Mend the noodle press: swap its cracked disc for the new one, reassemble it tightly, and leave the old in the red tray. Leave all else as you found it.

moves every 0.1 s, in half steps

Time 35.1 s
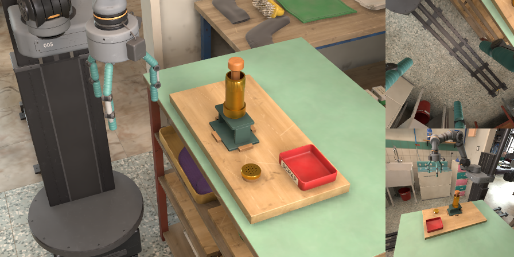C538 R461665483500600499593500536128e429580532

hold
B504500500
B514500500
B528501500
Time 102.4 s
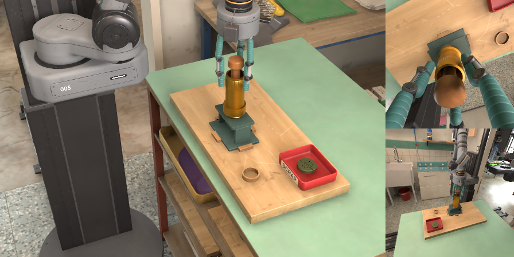C538 R526686541500600500573500431057e481575536

R500500500500394500500
R500500500501388498500
R500500500503386499500
R500500500502388501500
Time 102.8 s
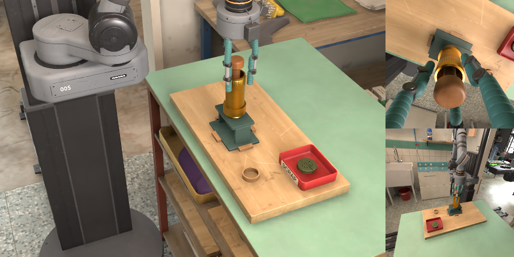C538 R526686541500600500600500507057e481575534

R500500500500388500500
R500500500501388498500
R500500500503388499500
R498500499502388501500
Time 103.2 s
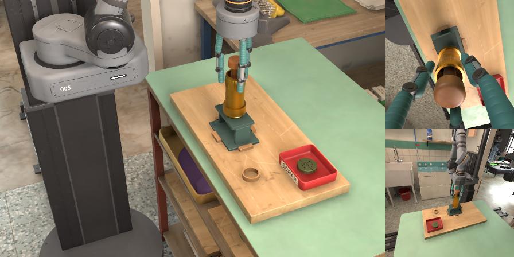C538 R526686541500600500562500578057e480576532

R501500498500386500500
R500500500500386500500
R500500500502388501500
R500500500502388501500
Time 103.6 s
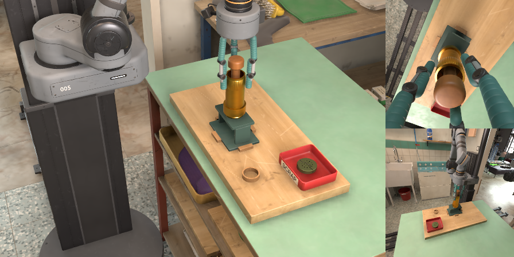C538 R526686541500600500483500599057e480577531

R500500500502388501500
R500500500500388500500
R500500500501388498500
R500500500503388499500
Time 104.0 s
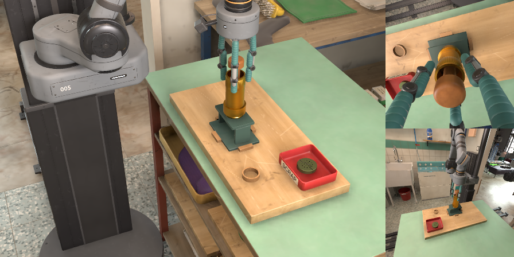C538 R526686541501600500416500554057e480577530

R500500500502388501500
R501500498500388500500
R500500500500386500500
R500500500500388500500
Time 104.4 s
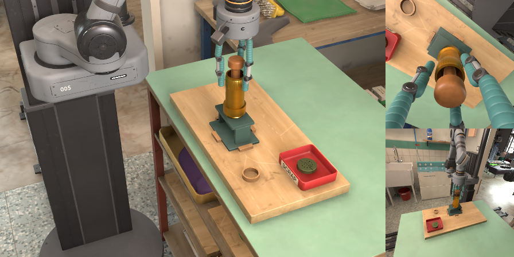C538 R526686541500600500404500473057e479578529

R500500500500388500500
R500500500502392501500
R500500500502426501500
R500500500500468500500
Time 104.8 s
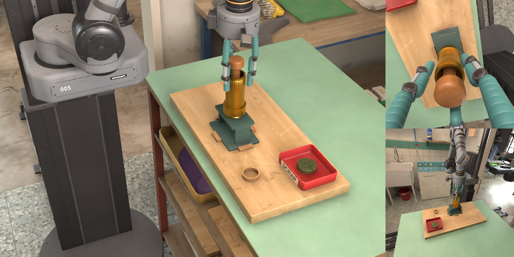C538 R526686541500600500439500421057e480578529

hold
hold
R500500500500500500460
R500500500500500500460
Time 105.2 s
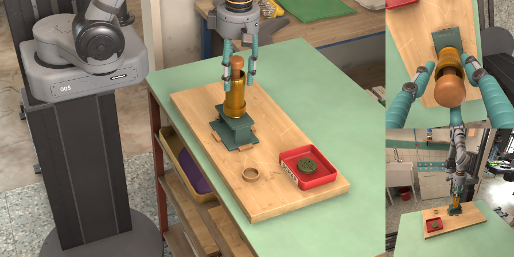C538 R526686541500600500440500420054e479578529

R500500500500500500460
R500500500500500500460
R500500500500500500490
R500500500500502500490
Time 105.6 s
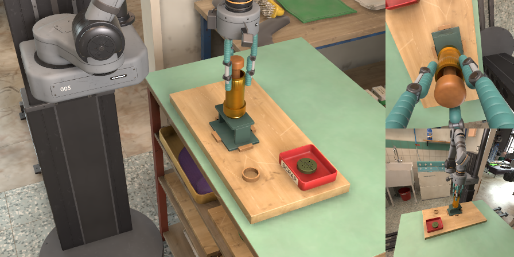C538 R526686541500600500439500420048e479578529

R500500500500518500490
R500502500500560500500
R500502500500596500500
R500502500500610500500
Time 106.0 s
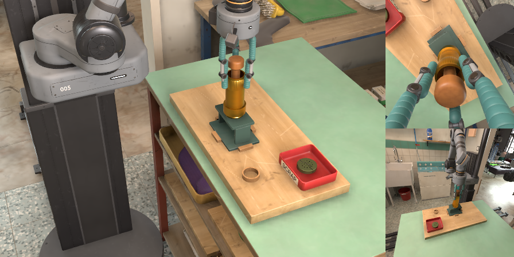C538 R526686541500600500409500459048e480578529

R500502500500612500500
R500502500498614499500
R500502500497614501500
R500502500497612501500
